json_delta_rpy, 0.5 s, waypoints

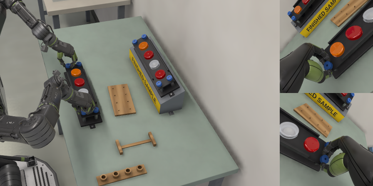R 412 -165 74, 0 -1 -100, 100 -5 0, 17, tips 14 31 123, 24 63 125, 6 62 124, -10 42 56, -22 42 51. L 414 167 73, 0 0 -100, -97 22 0, 17, tips 14 -32 124, 24 -64 125, 6 -63 125, -10 -43 56, -22 -42 51. Base. Camera 211 -1257 1261, 28 66 -70, 94 -35 5

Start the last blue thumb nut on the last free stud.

{"right": {"position": {"x": 0.0, "y": 2.1, "z": -0.1}, "rotation": {"roll": 0.1, "pitch": 0.1, "yaw": -25.2}, "grip": 0.01, "thumb": {"thumb_x": 5.4, "thumb_y": 25.7, "thumb_z": -9.9}, "index": {"index_x": -2.2, "index_y": -14.3, "index_z": -4.5}, "middle": {"middle_x": -0.9, "middle_y": -11.6, "middle_z": -4.5}, "ring": {"ring_x": -0.1, "ring_y": 0.6, "ring_z": -0.1}, "little": {"little_x": 0.4, "little_y": 0.0, "little_z": -0.1}}, "left": {"position": {"x": 1.1, "y": 2.2, "z": -1.2}, "rotation": {"roll": 0.1, "pitch": -0.4, "yaw": -47.4}, "grip": 0.01, "thumb": {"thumb_x": 3.0, "thumb_y": -25.5, "thumb_z": -10.0}, "index": {"index_x": -2.0, "index_y": 15.0, "index_z": -5.0}, "middle": {"middle_x": 0.0, "middle_y": 11.6, "middle_z": -4.5}, "ring": {"ring_x": 0.1, "ring_y": -0.2, "ring_z": 0.1}, "little": {"little_x": 0.4, "little_y": 0.0, "little_z": -0.1}}, "base": {"forward": 0.0, "left": -0.1, "turn_left": 0.0}}
